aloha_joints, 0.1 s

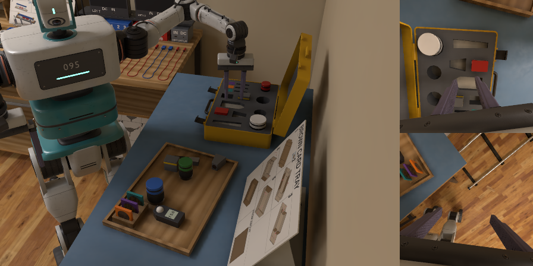R joints 118 57 -97 118 -69 97 -118, 372 -236 218, 0 0 -100, 0 -100 0, 128. L joints 81 122 -78 117 95 -91 -35, 205 562 123, 0 1 -100, -51 -86 -1, 46. Torso joints 372. Base. Camera 1299 -187 934, -70 38 -60, 48 88 0
[1.405, 2.124, -1.368, 2.034, 1.665, -1.582, -0.618, 0.36, 2.058, 0.990, -1.690, 2.064, -1.199, 1.699, -2.058, 1.00, 0.372, 0.000, 0.000, 0.000]

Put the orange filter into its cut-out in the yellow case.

[1.392, 2.023, -1.334, 2.153, 1.674, -1.592, -0.283, 0.36, 2.057, 0.990, -1.690, 2.063, -1.199, 1.698, -2.059, 1.00, 0.372, 0.000, 0.000, 0.000]
